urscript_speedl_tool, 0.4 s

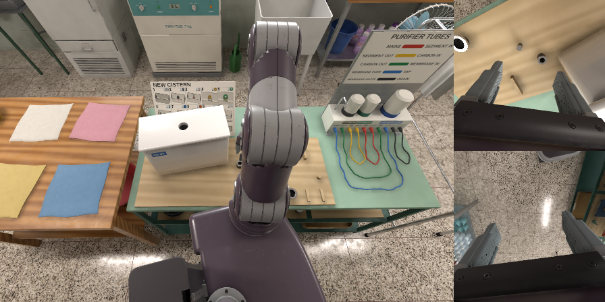R 418 547 -280, 0 100 0, -24 0 97, 94. L 85 732 408, 0 100 0, -84 -1 54, 78. Base. Head 76 60. Camera 998, 0 86 50, 100 0 0

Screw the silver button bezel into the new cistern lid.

speedl(in_tool([-0.002, 0.001, 0.000, 0.00, 0.00, 0.00]), a=5) # right
rq_move(0) # right
speedl(in_tool([-0.047, -0.234, 0.143, 0.00, 0.00, -0.63]), a=5) # left
rq_move(44) # left
set_base([0.000, 0.000, 0.000])
set_head([0.00, 0.00])
